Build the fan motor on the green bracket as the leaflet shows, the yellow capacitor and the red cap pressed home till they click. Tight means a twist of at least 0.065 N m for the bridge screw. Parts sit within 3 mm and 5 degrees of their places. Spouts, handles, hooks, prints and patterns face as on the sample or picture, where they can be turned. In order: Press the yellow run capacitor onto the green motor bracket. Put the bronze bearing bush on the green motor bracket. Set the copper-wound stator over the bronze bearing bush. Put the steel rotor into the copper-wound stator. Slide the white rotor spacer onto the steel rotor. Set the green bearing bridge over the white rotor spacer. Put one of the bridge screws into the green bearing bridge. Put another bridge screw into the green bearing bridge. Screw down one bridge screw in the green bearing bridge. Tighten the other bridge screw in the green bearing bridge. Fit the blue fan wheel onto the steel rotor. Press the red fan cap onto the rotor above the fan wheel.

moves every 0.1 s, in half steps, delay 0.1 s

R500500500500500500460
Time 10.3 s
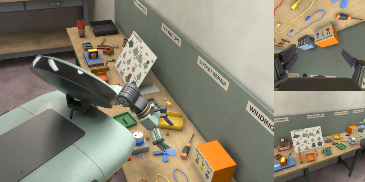C535 R542696457569571487525494597120e434697509

R501506517505504504460
R501514544513508510460
R503524570517512515460
R505530589517514515460
R505534602517514515460
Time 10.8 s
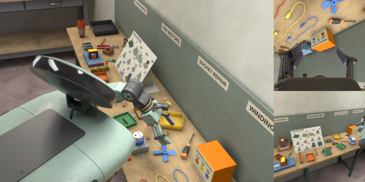C535 R542700468562577489532488594093e435699509

R503532603518512517460
R505534605518514517460
R505534602516514518460
R503534603516514518467
R505532605518514517500
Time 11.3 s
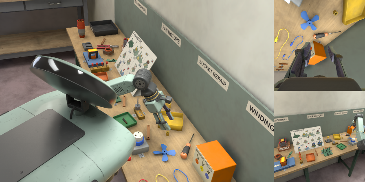C535 R544710498547588493548481585042e439705512

R506532604515514516500
R505532605515514516500
R505532605515516516500
R505532602515516516500
R506532604513516517500
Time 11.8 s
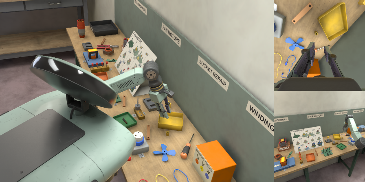C535 R545718523534594498562479576028e444704514

R506534606515516519500e529460505
R505532602513516517500e535458506
R503530603512516519500e543470507
R506532606512518519500e556484510
R505532605512518519500
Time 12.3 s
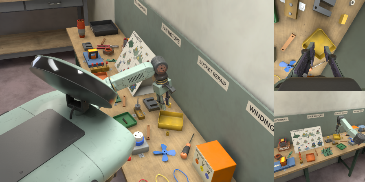C535 R546727550518598503576484563028e455697516

R505526589511516517500
R504518568511516517500
R502510542508514514500
R501504517
hold
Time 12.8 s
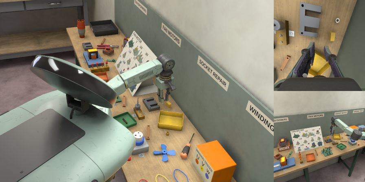C535 R547732568504600507586493550028e469694518

hold
R512508516
R524518532
R533528543
R535530549503502500500
